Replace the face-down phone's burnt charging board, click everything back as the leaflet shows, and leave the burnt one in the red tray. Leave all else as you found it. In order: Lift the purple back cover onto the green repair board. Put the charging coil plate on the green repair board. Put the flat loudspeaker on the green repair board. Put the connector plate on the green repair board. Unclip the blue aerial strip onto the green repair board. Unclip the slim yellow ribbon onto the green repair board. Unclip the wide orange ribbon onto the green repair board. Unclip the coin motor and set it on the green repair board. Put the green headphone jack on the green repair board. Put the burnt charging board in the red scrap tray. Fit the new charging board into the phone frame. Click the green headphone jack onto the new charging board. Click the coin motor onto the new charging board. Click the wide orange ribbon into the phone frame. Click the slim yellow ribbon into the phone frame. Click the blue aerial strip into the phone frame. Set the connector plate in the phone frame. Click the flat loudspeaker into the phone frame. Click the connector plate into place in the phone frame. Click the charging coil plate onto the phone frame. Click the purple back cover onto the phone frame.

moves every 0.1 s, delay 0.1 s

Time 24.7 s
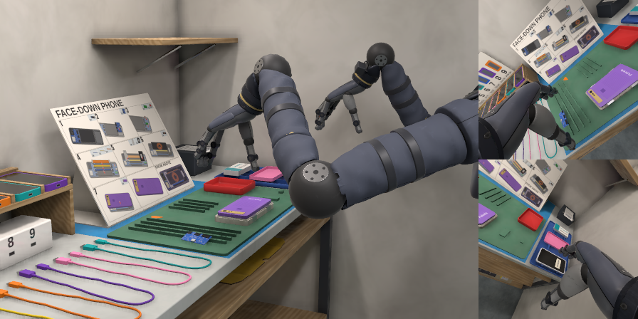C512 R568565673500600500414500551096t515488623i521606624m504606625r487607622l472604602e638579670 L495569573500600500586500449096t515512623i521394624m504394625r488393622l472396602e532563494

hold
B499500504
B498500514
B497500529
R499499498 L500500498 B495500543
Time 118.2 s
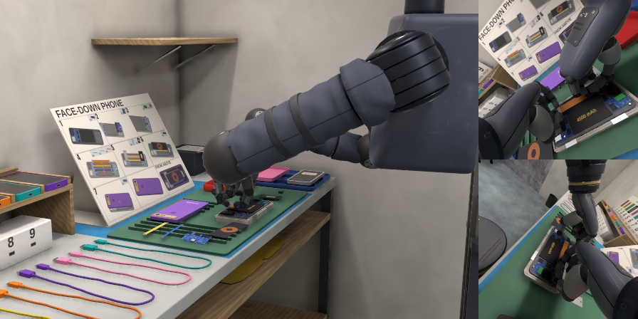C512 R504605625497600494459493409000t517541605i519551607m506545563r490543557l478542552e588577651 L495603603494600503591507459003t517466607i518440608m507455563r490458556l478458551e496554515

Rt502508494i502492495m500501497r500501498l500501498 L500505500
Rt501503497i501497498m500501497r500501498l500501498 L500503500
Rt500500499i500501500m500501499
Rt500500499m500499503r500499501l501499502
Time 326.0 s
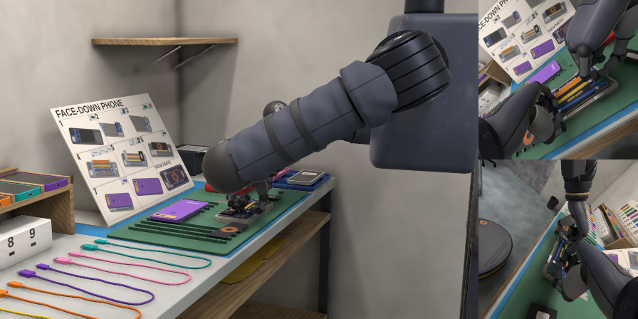C512 R516600627497600493460493409000t517540606i520551608m507544568r490542560l478540555e601566661 L504605599499600507589504455004t518467606i518439607m507457574r490460566l478461560e496557510

Rt501502499
hold
Lt500496500i500503501
Li501504501
hold
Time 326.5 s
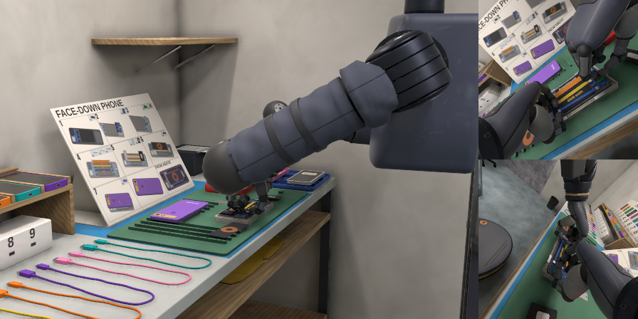C512 R516600627497600493460493409000t517540606i520551608m507544568r490542560l478540555e601566661 L504605600499600507589505455002t518465606i518440608m507457574r490460566l478461560e496557510

Lt500498500i501505500
Li500505500
Lt500498500i500505500
Lt500502500i499500500
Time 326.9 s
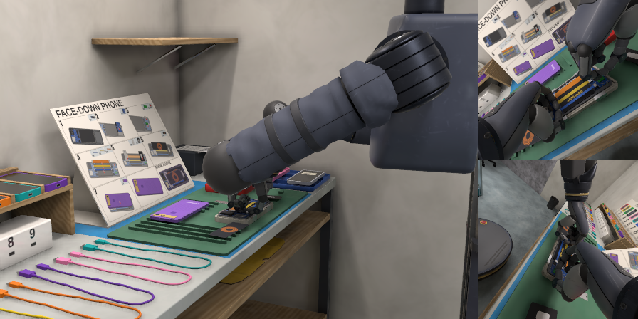C512 R516600627497600493460493409000t517540606i520551608m507544568r490542560l478540555e601566661 L504605600499600507589504455000t518463607i519445608m507457574r490460566l478461560e496557510

Lt500499498i500502498m500500499r500500499l501500499
Li501503498m500500497r500500497l501500497
Lt500497498i501504498
Lm500500497r500500497l501500497
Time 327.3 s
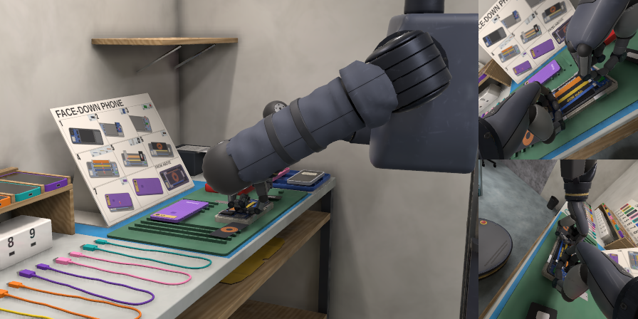C512 R516600627497600493460493409000t517540606i520551608m507544568r490542560l478540555e601566661 L504606600499600507589504455000t518463606i519446607m507457572r490460564l479461558e496557510

Li500504499m500500497r500500497l501500497
Lm500500497
L501499500m500500497r500499498l500499498
L501497499m500500497r500499498
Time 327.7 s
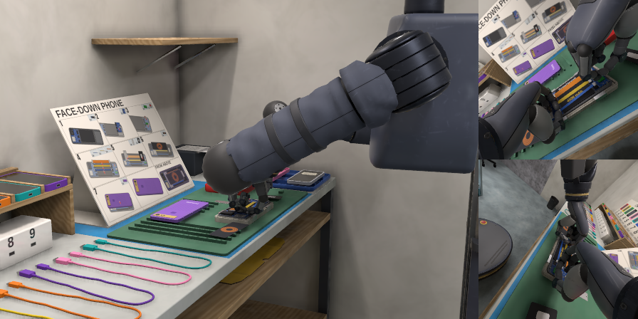C512 R516600627497600493460493409000t517540606i520551608m507544568r490542560l478540555e601566661 L504606600499600507589504455000t517463606i519446608m507456569r490460560l479461555e496557510

L500495500
L500494500
L501496500t500498500m500499499r500499499l500499499
L500498500i500502499
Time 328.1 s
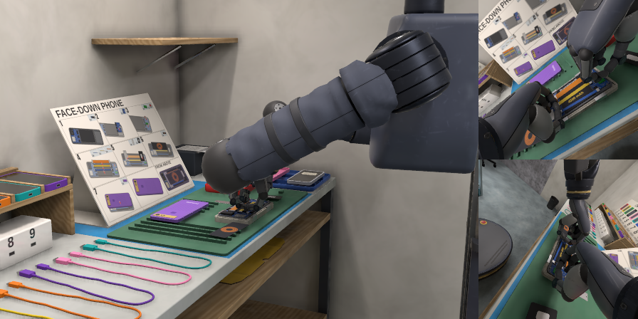C512 R516600627497600493460493409000t517540606i520551608m507544568r490542560l478540555e601566661 L504604599499600507589504455000t518461605i519448607m507456566r490459559l479460554e495557510

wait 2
Lt500498500
hold
Li500503499
Lt500499500i500502500
Li500502499m500500501r500500501l500500501
Lm500500502
Lr500500502l500501501
hold
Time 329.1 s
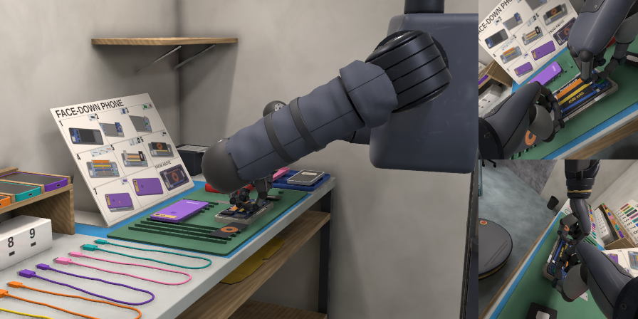C512 R516600627497600493460493409000t517540606i520551608m507544568r490542560l478540555e601566661 L504603600499600507589504455000t517460606i519449608m507456567r490458559l478459554e495557510

Ll501500501
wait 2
Li500501499m500501501
Lt500502500i499497500m499500502r500500502l500500502
Lt500506501i499492500m499499504r500501505l500501504
Lt500507501i499491500m500499504
Lm500500502r500501503l500501503
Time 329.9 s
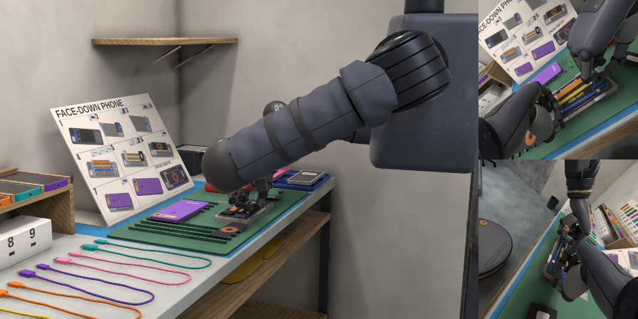C512 R516600627497600493460493409000t517540606i520551608m507544568r490542560l478540555e601566661 L504603600499600507589504455000t517462606i519445607m506456569r490459563l479460557e495557510

Lt500502500m500500502
hold
L501503499500501499500
L501505499m500501501
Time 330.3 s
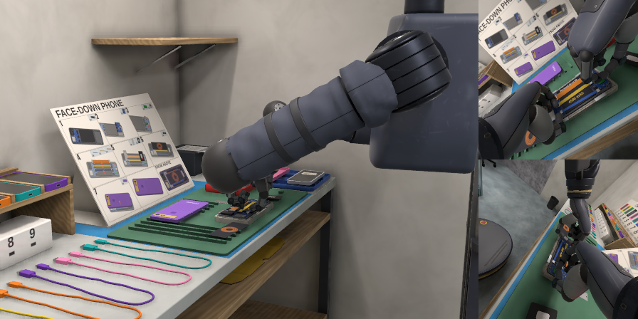C512 R516600627497600493460493409000t517540606i520551608m507544568r490542560l478540555e601566661 L504604600499600507589504454005t517467607i518439608m506455573r490460566l479461560e495557510

L501505500
L500503500m500501501
L500503500
hold
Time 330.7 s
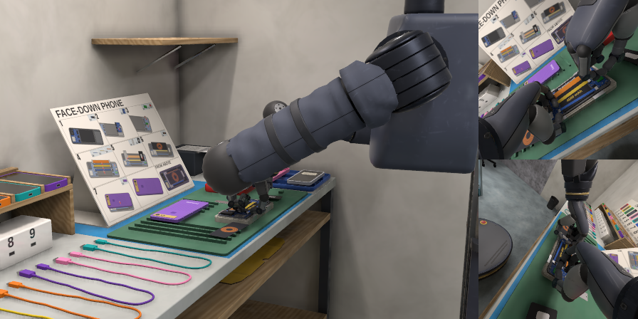C512 R516600627497600493460493409000t517540606i520551608m507544568r490542560l478540555e601566661 L505605600500600507589504454005t517467606i518439607m506456574r490460566l479461560e496557509

hold
L500501500500500500500t500496500i500503501
L500500500t500495500i500504501
Li500504501
Li500505500
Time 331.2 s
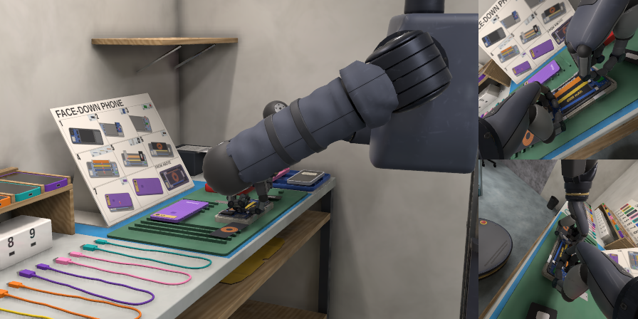C512 R516600627497600493460493409000t517540606i520551608m507544568r490542560l478540555e601566661 L504605600499600507589504454000t517463606i518441608m506457574r490460566l479461560e496557509

L501501499i500505500
Lt500504500i501505500
Lt500502499i500501499
Lt501499498i501502498m500500499r500500499l500500499
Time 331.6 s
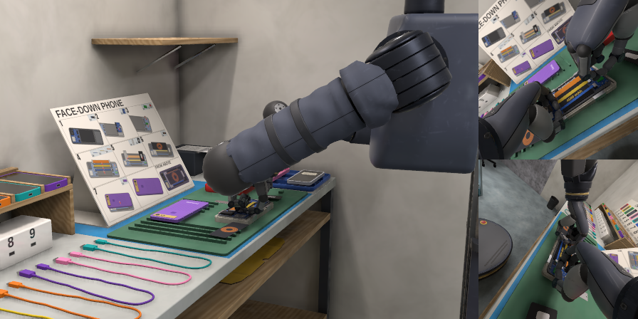C512 R516600627497600493460493409000t517540606i520551608m507544568r490542560l478540555e601566661 L505605599500600507589504454000t517464607i519446608m506457574r490460566l479461560e496558509

Lt501495498i501503498m500500497r500500497l501500497
hold
Lm500500497r500500497l501500497
L500499500i500504498m500500497r500500497l500500498
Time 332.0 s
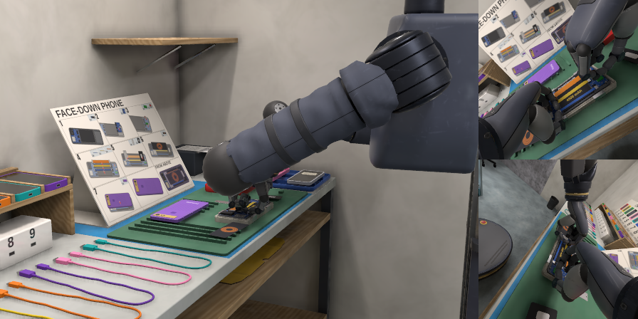C512 R516600627497600493460493409000t517540606i520551608m507544568r490542560l478540555e601566661 L505606599500600507589504454000t518464606i520446608m506457571r491460563l479461557e496558509

Lm500500497l500500498
L500498500t500496498m500500497r499500497l500500498
L500498500
L500497500m500500497r500499498l500499498
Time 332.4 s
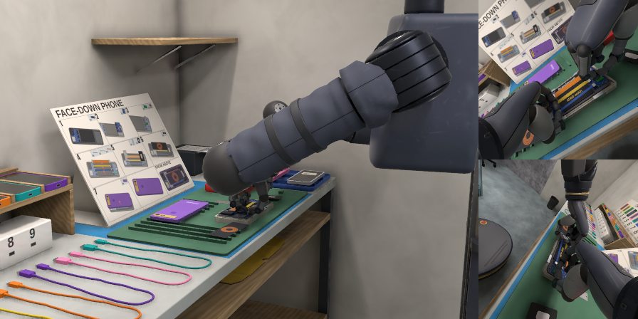C512 R516600627497600493460493409000t517540606i520551608m507544568r490542560l478540555e601566661 L505605599500600507589504454000t518464606i519446608m506457568r490460560l479461555e496557509

L500497500
L500497500
L500497500m500499498r499499499l500499499
L500497500
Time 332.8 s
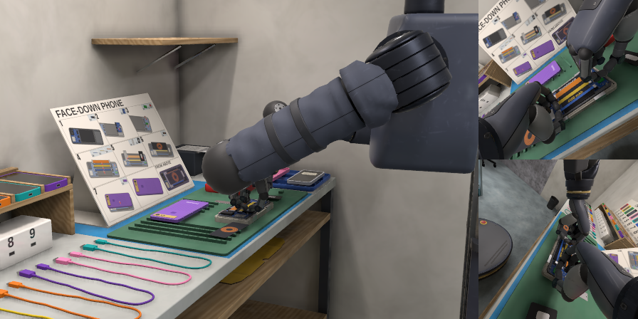C512 R516600627497600493460493409000t517540606i520551608m507544568r490542560l478540555e601566661 L505604599500600507589504454000t518464606i519446608m507457565r491459558l479460553e496557509

hold
Lr500499499
hold
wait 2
L500501500497501502500
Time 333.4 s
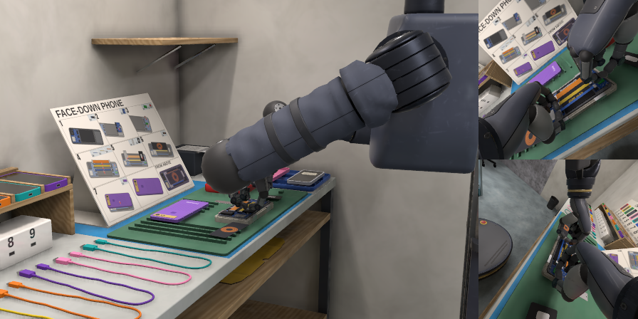C512 R516600627497600493460493409000t517540606i520551608m507544568r490542560l478540555e601566661 L505603600500600507589504454000t518464606i519446608m507456564r490458557l478459552e495557509

L499502501495501503500
L499503501496501502500m500500501
L499504500
L500503500
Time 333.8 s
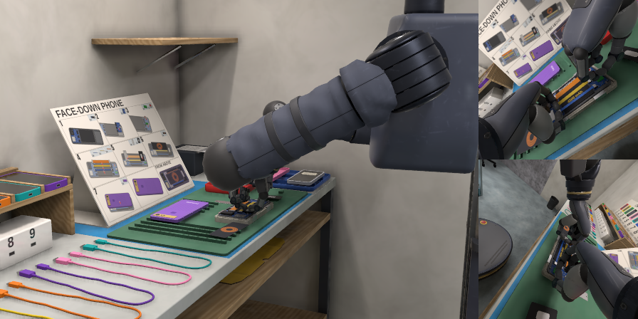C512 R516600628497600493460493409000t517540606i520551608m507544568r490542560l478540555e601566661 L504605600497600502588504452000t517464606i519446608m507456564r490458557l478459552e496556512

L500502500r500500501
hold
hold
hold
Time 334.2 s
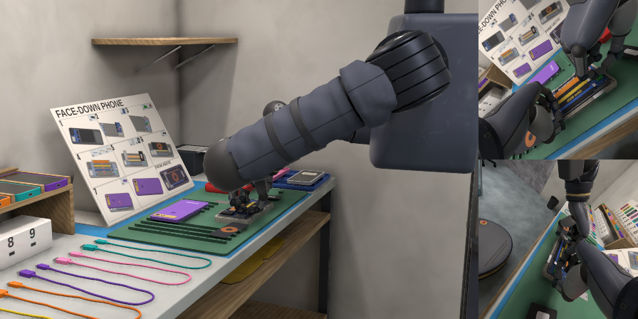C512 R516600627497600493460493409000t517540606i520551608m507544568r490542560l478540555e601566661 L504605600497600502588504452000t517464606i519446608m507456564r490458558l478459552e496556512

hold
hold
R497501493
R494504485
R492506480
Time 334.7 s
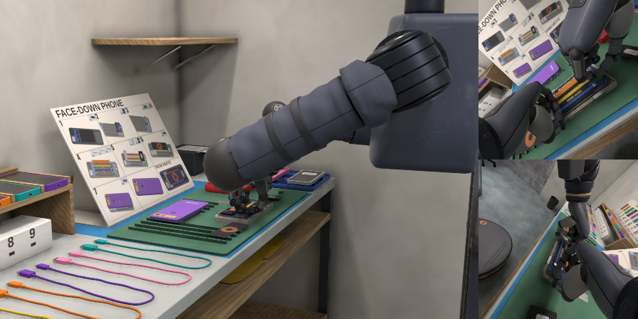C512 R515601624497600493460493409000t517540606i520551608m507544568r490542560l478540555e600567660 L504605600497600502588504452000t517464606i519446608m507456564r490458558l478459552e496556512

R491507481
R494507486
R497506492
R499504497
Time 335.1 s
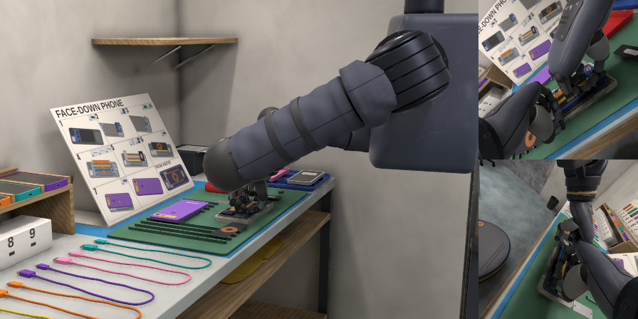C512 R512604619497600493460493409000t517540606i520551608m507544568r490542560l478540555e597570658 L504605600497600502588504452000t517464606i519446608m507456564r490458558l478459552e496556512

R500503499
R500502500
R500502500
Rt500503499i500497499
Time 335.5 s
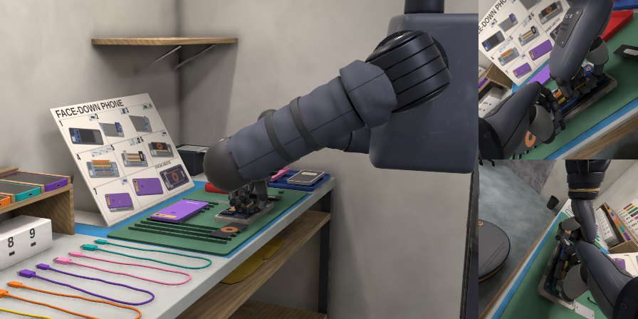C512 R512605618497600493460493409000t517540606i520551607m507544568r490542560l478540555e597571658 L504605600497600502588504452000t517464606i519446608m507456564r490458558l478459552e496556512

Rm500500499r500500499l501500499
Rt501504499m500500498
Ri501496498r500500498l500501498
Rm500500498
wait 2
Lt500498499i500502499
Lt499500500i500501500
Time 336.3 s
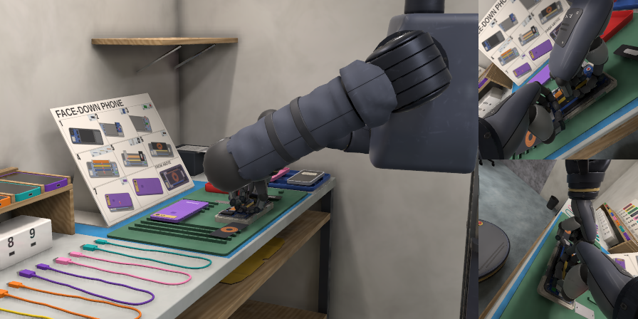C512 R512605618497600493460493409000t517540606i520551607m507544565r490542558l478541553e597571657 L504605600497600502588504452000t517464606i519446608m507456564r490458558l478459552e496556512

Lt500502500i500498500
Lt500503500i500497500
Lt500504500i499494500m500500502r500500501l500500501
Lt500502500i499495500m500501505r500500502
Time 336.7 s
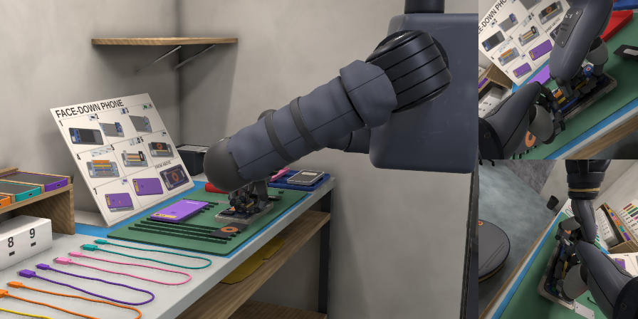C512 R512605618497600493460493409000t517540606i520551607m507544565r490542558l478541553e596571657 L504605600497600502588504452000t517465606i519445608m507456564r490458558l478459552e496556512

Lm500501507l501503503
Lm500500502r500503504l501502505
Lm500500502r500502504
L500498500m500500502
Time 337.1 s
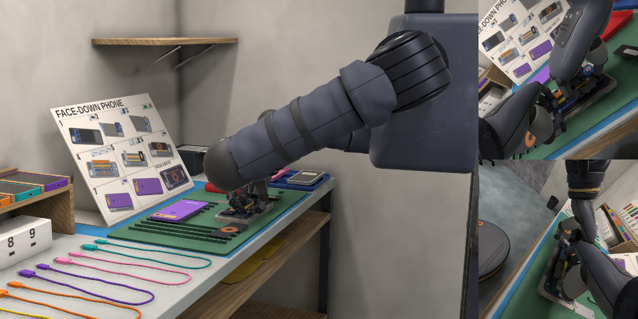C512 R512605618497600493460493409000t517540606i520551607m507544565r490542558l478541553e596571657 L504605600497600502588504452004t517467606i518440608m507456570r490460562l479461556e496556512

L500495500r500500502
L500492500m500500502r500500502l500500501
L500492500m500500502l500500501
Lr500500502l500500501
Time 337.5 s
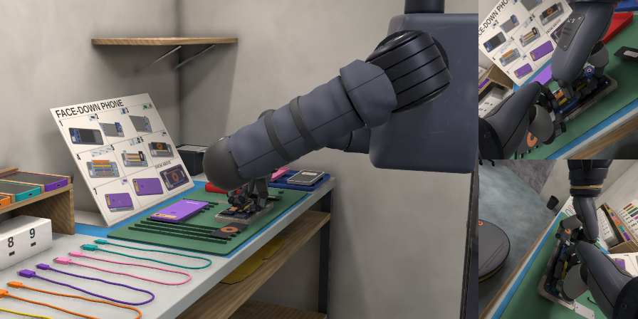C512 R512605618497600493460493409000t517540606i520551607m507544565r490542558l478541553e596571657 L504603600497600502588504452004t517467606i518439608m507457572r490460564l479461558e496556512

Ll500500501
hold
hold
L500496500m500500501
R500500500 L499492497
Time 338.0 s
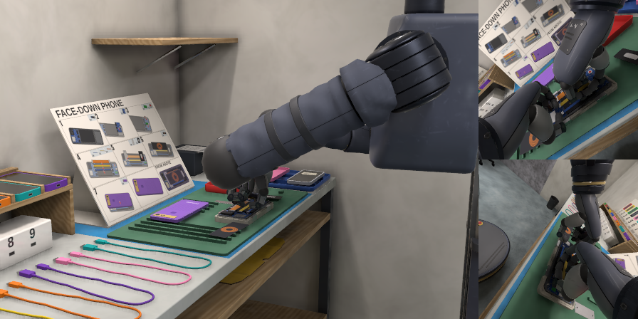C512 R512605618497600493460493409000t517540606i520551607m507544565r490542558l478541553e596571657 L504602600497600502588504452004t517467606i518439608m507457573r490460566l478461559e495555512

R500497500 L494492487e492493488
R500495500 L488495475e489493476
R500493499i500497498 L487498471e490495471
R499493496 L489499475
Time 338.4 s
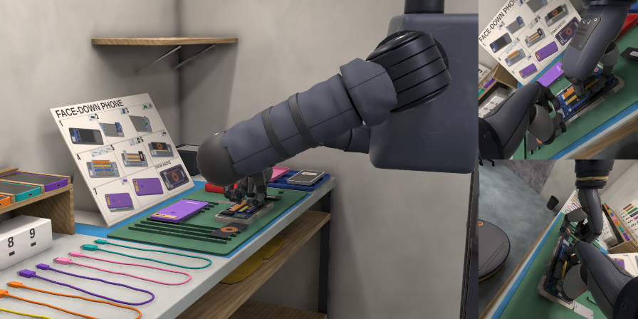C512 R512604618497600493460493409000t517540606i520551608m507544565r490542558l478541553e596570658 L502599595497600502588504452004t517467606i518439608m507457574r490460566l478461559e493553507

R494495485 L494500486
R489497475 L498500496
R490498480
hold
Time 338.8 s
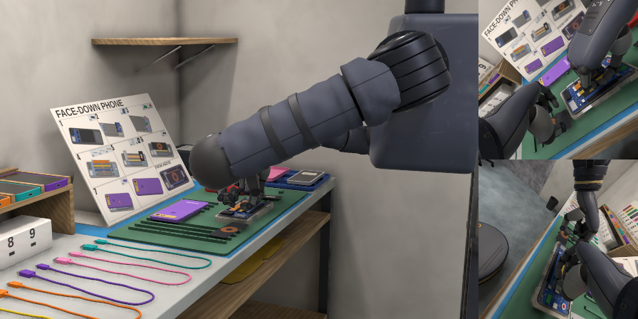C512 R510602613497600493460493409000t517540606i519551607m507544565r490542558l478541553e592572656 L499599588497600502588504452004t517467606i518439608m507457574r490460566l478461559e491553500

Rt500503499i500498499
Rm500500501r500500501l501499501
Rt501502499m500500502
Ri501498499r500500501
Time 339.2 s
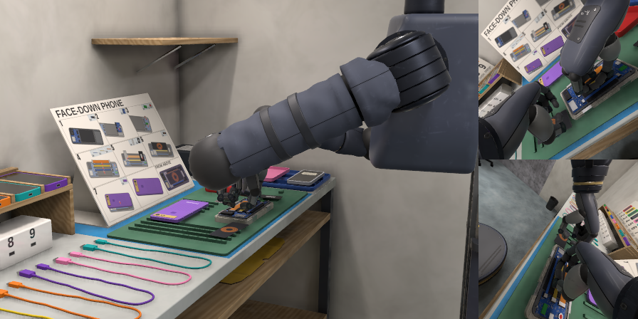C512 R509601611497600493460493409000t517540606i519551608m507544566r490542559l479540553e591573656 L499599588497600502588504452004t517467606i518439608m507457574r490460566l478461559e491553500

Rr500500501l500500501
hold
Rm500500501
Rt500501499i500499499
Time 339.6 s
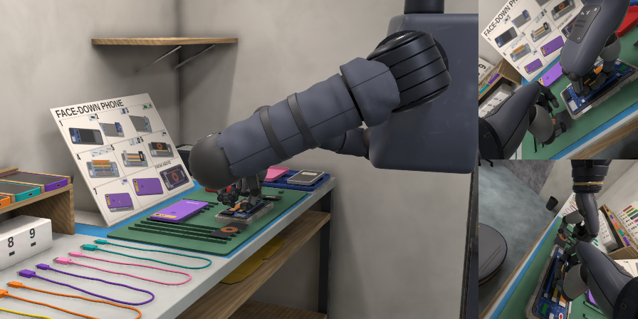C512 R509601611497600493460493409000t517540606i520551608m507544568r490542560l478540554e591573656 L499599588497600502588504452004t517467606i518439608m507457574r490460566l478461559e491553500

hold
R500502500
R500505500
R500506500
R500506500
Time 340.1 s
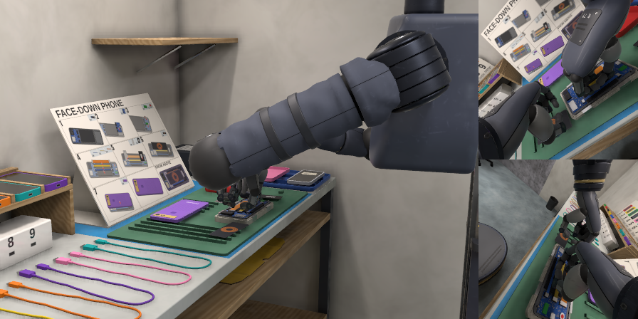C512 R509603611497600493460493409000t517540606i520551608m507544568r490542560l478540554e591573655 L499599588497600502588504452004t517467606i518439608m507457574r490460566l478461559e491553500

R500505499
R500505499
R500504500
R500504500
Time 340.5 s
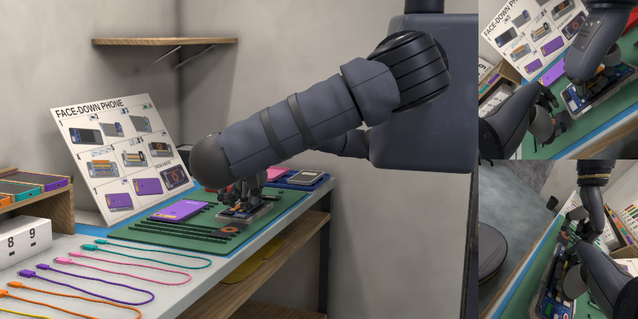C512 R509605611497600493460493409000t517540606i520551607m507544568r490542560l478540554e592574655 L499599588497600502588504452004t517467606i518439608m507457574r490460566l478461559e491553500

Rt501505498i501495498
Rt501509496i501492496m500500499r500500499l500500499
Rt502509496i501492495m500500497r500501498l500501498
Rt502510496i501491495r500501497
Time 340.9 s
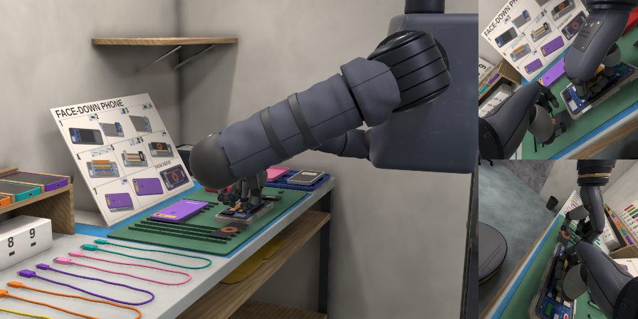C512 R509605610497600493460493409000t517540605i520551607m507544568r490542560l478540554e592574655 L499599588497600502588504452004t517467606i518439608m507457574r490460566l478461559e491553500

Rm500500497l500501498
R500506500m500501498r499501498
R500509500m500501498
R500511500
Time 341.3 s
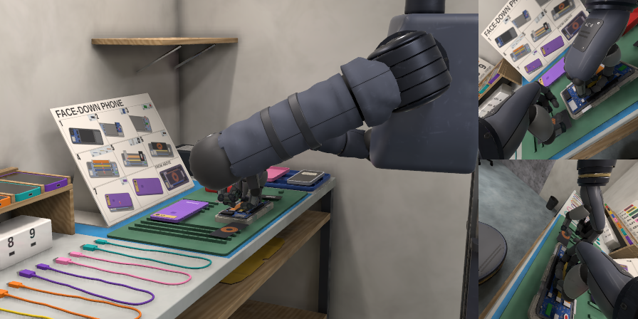C512 R509605610497600493460493409000t517540605i519550607m507544564r490543557l478542552e592574655 L499599588497600502588504452004t517467606i518439608m507457574r490460566l478461559e491553500

R500512501
R500512501l500500499
hold
R500509501
R500506501
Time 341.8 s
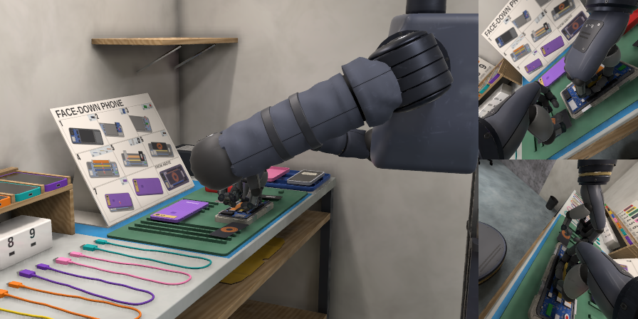C512 R509605610496600493460492409000t517540605i519551606m507545563r489543556l478542551e592574655 L499599588497600502588504452004t517467606i518439608m507457574r490460566l478461559e491553500

R500504501
R500502501
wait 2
R500499500
R500495500
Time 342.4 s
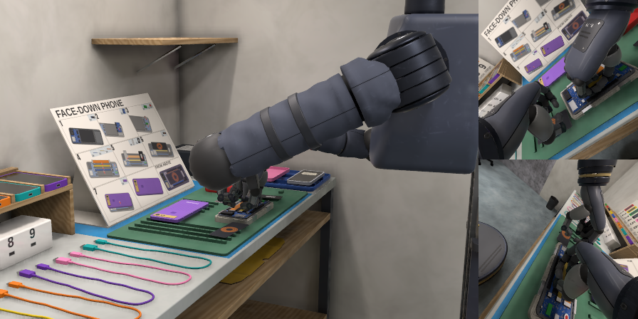C512 R509605610497600493460493409000t517541606i519551607m507545563r489543556l478542551e592574655 L499599588497600502588504452004t517467606i518439608m507457574r490460566l478461559e491553500

R499491500t502509495
R500489500
R500493500
hold
